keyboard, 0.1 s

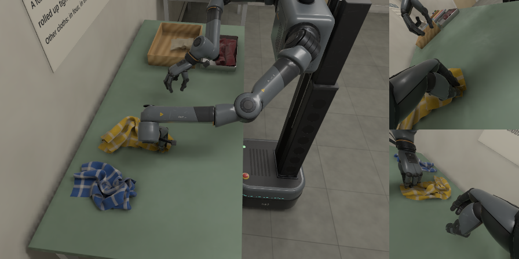R -77 837 1032, -10 98 -17, -95 -14 -26, 34, tips 17 22 123, 26 72 125, 6 72 125, -13 40 67. L -128 945 782, -1 100 0, -14 0 -99, 0, tips 16 -35 125, 24 -53 126, 6 -50 126, -13 -40 67. Base. Camera 963, 1 73 68, 100 -1 0

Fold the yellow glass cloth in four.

L> thumb 0 -6 -1 index 0 3 -1 middle 0 2 -1 ring 0 0 -2
